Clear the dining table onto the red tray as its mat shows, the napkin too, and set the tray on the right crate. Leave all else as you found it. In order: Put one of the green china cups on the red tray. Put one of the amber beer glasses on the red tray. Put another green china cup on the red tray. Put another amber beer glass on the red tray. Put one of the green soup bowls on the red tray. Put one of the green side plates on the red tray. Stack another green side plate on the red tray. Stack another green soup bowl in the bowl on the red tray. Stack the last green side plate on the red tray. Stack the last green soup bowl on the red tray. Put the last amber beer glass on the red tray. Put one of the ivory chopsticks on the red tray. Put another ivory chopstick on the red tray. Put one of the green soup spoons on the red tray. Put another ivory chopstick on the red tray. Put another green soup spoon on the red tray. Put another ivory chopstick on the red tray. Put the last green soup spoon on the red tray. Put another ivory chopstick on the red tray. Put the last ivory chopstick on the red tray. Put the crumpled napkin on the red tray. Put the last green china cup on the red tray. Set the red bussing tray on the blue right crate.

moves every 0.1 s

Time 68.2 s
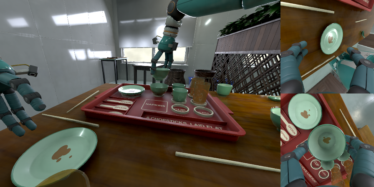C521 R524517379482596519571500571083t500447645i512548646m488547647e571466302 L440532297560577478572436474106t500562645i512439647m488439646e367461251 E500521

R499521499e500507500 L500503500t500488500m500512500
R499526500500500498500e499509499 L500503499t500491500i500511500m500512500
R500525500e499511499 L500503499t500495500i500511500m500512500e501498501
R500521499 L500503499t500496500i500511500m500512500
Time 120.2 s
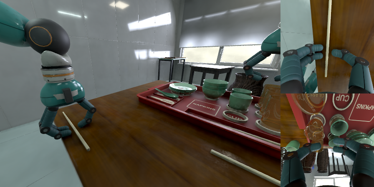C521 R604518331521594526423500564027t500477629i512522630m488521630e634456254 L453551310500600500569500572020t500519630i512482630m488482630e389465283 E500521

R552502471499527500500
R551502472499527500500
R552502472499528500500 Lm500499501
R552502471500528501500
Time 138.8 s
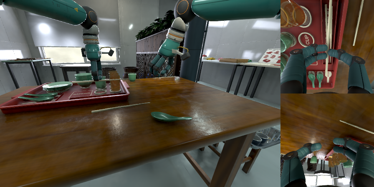C521 R521520365473592528428500431027t500478629i512522631m488522630e590473297 L452528364500600500526500403001t500510629i512493630m488493630e417463298 E500521

hold
hold
hold
L496511499496500502500
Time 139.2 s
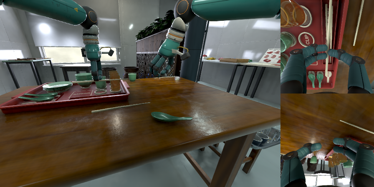C521 R521520365473592528428500431027t500478629i512522631m488522630e590473297 L452528364500600500526500403001t500510629i512493630m488493630e417463298 E500521

L491523498492499504500
L488531497489499505500
L488532497489499505500
L494527498493499504500
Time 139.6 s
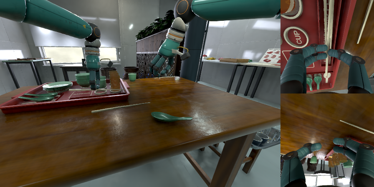C521 R521520365474592528428500431027t500478629i512522631m488522630e590473297 L447540362494599485528488405001t500510629i512493630m488493630e427471301 E500521

L500518500
L504510501
L507505502
L506501502
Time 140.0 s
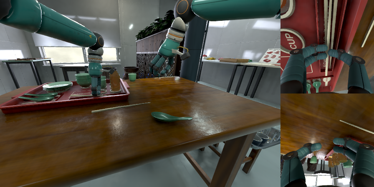C521 R521520365474592528428500431027t500478629i512522631m488522630e590473297 L448546362492598483528486405001t500510629i512493630m488493630e433474301 E500521

hold
hold
hold
Rt500492500i500508500m500507500 L500499500t500499499m500501499
Rt500487505i500516508m500516508 Lt500501500i500501500m500501500
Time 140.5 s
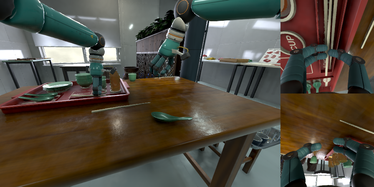C521 R521520365473592528428500431029t500477629i512523631m488523630e590473297 L449545363492598484528486405001t500510629i512493630m488493630e434474301 E500521

Rt500484510i500518512m500518512 L500498500t500502500i500498500m500498500
R497500499500501499500t500487511 Lt500503500i500496500m500497500
R485502492498506495500 L500499500t500504500i500493500m500493500
R469504484495511490500 L499496500
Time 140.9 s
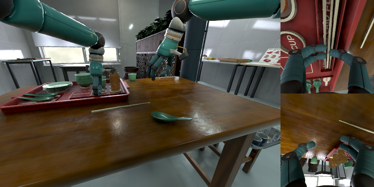C521 R518520364477593528425501434064t500460640i512541642m488541642e587472298 L449545363492598484528486405006t500513629i512490630m488490630e434474301 E500521

R454507477491516486500 L498482498
R447508473489519485500 L495470495500499500500
R453506476490517487500 L487477484500496500500
R464505482492513490500 L479491473499494500500
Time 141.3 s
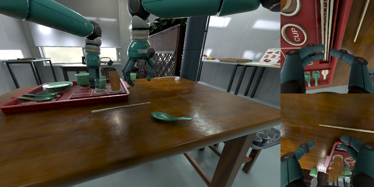C521 R499524353503599516412510454065t500459641i512541642m488541642e560470303 L447536359492598484531487406012t500515629i512486630m488486630e424468300 E500521

R470505485493511491500t500499500 L475499467499494500500
R478503489495508494500 L470500461500493500500
R487501493497505497500 L464501453499492499500
R494501497498502498500 L461501449499491499500
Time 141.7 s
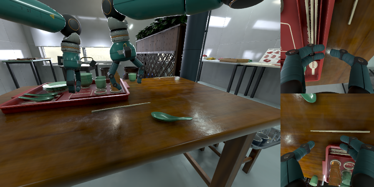C521 R489525347514599507408515464066t500458641i512541642m488541642e543469301 L433536342494598483541487410012t500515629i512486630m488486630e399464289 E500521

R497501498499501499500 L462501450499491500500
L469507460499493500500
R500500500 L480513474499496500500
L491511487e491499490
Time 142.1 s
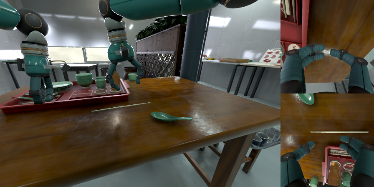C521 R488525347515599506408516465066t500458641i512541642m488541642e541469301 L420538325496598482550487415012t500515629i512486630m488486630e382462275 E500521

L497505496e498496497
Le501498501
hold
hold
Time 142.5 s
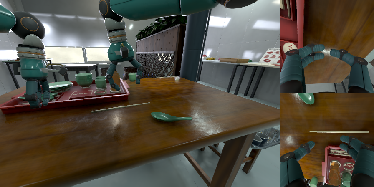C521 R488525347515599505408516465066t500458641i512541642m488541642e541470301 L419540323496598482550486415012t500515629i512486630m488486630e382461275 E500521

hold
hold
hold
R500500501
hold
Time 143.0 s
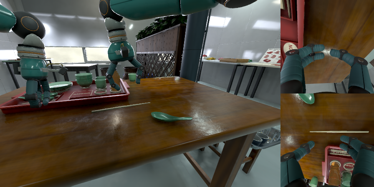C521 R488525347515599506408516465066t500458641i512541642m488541642e541469301 L419540324496598482550486415012t500515629i512486630m488486630e382461275 E500521

hold
R499514498
R499529497e500512499
R499536497
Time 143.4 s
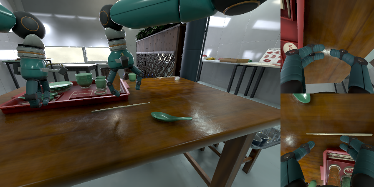C521 R488533346515599506408516465066t500458641i512541642m488541642e541472301 L419540323496598482550486415012t500515629i512486630m488486630e382461275 E500521

R499534497
R499527497
R500518498
R502508495
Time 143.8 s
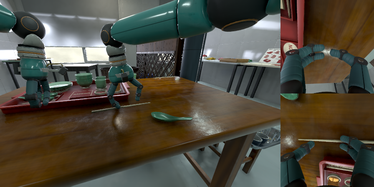C521 R488544345515599505408516465066t500458641i512541642m488541642e540478300 L419540323496598482550486415012t500515629i512486630m488486630e382461275 E500521

R503502491
R503493493
R501488496
R501490499
